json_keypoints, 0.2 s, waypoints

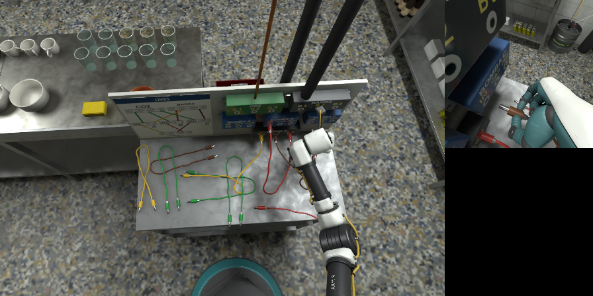R 460 -638 1011, 47 0 -88, -48 -84 -26, 3, tips 19 33 108, 18 57 110, 6 46 62, -10 43 56, -22 42 51. Base. Camera 300 -110 2003, 30 -19 -93, -55 -83 -1
{"arm": {"points": [402.9, -638.4, 1116.6, 465.5, -628.6, 1014.0, 454.2, -648.1, 1007.9], "thumb": [19.1, 32.8, 107.5], "index": [18.3, 56.6, 109.7], "middle": [6.2, 45.7, 62.2], "ring": [-10.1, 42.9, 56.0], "little": [-22.4, 42.4, 51.0]}, "base": [0.0, 0.0, 0.000]}

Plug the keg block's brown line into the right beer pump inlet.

{"arm": {"points": [412.2, -637.9, 1113.4, 474.7, -630.2, 1010.8, 465.0, -646.9, 1005.6], "thumb": [20.9, 56.8, 91.4], "index": [24.2, 31.7, 89.7], "middle": [6.2, 45.7, 62.3], "ring": [-10.2, 42.9, 55.9], "little": [-22.0, 42.4, 51.1]}}
